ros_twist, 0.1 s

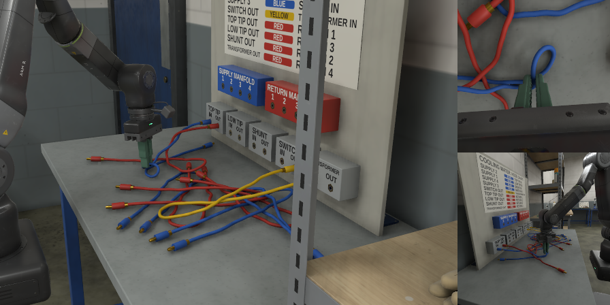R 476 152 28, 4 -5 -100, -78 -63 0, 6. Base. Camera 60 -1128 498, 44 84 -31, 89 -46 1

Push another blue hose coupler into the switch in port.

twist: {linear: {x: 0.010, y: 0.027, z: 0.019}, angular: {x: 0.00, y: 0.04, z: -1.42}}
gripper: {position: 0.004}
cmd_vel: {linear: {x: 0.000, y: 0.000}, angular: {z: 0.00}}
